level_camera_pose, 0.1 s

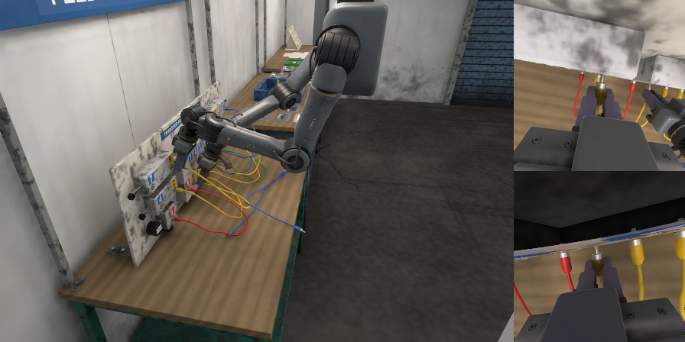R -253 763 1255, -40 91 -7, 22 17 96, 14. L -290 593 1089, -36 93 8, 22 0 98, 14. Base. Camera 871, -1 49 87, 100 2 0
R437691564460591493522517596014 L427648522464593508522500598014 B500500500

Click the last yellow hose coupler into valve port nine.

R434690565459591493522517596000 L425648523463593509522500598000
